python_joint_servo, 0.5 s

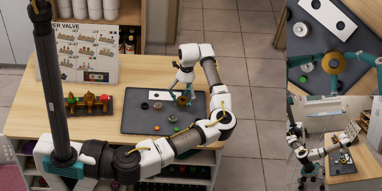R joints 93 55 -80 78 -93 98 -85, 607 -334 71, 0 0 -100, 31 -95 0, 51, tips 0 -32 199, 27 15 199, -28 16 199. Torso joints 302. Base. Camera -690 -415 1495, 66 14 -74, 21 -98 1
arm.servo_j([1.621, 0.951, -1.404, 1.356, -1.621, 1.707, -1.488])
arm.gripper.move(0.051)
arm.move_thumb(0.000, -0.032, 0.199)
arm.move_index(0.027, 0.015, 0.199)
arm.move_middle(-0.028, 0.016, 0.199)
torso.move(0.302)
base.move(0.000, 0.000, 0.000)

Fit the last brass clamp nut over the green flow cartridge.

arm.servo_j([1.682, 0.777, -1.400, 1.506, -1.563, 1.768, -1.734])
arm.gripper.move(0.036)
arm.move_thumb(0.000, -0.022, 0.197)
arm.move_index(0.014, 0.008, 0.195)
arm.move_middle(-0.014, 0.008, 0.195)
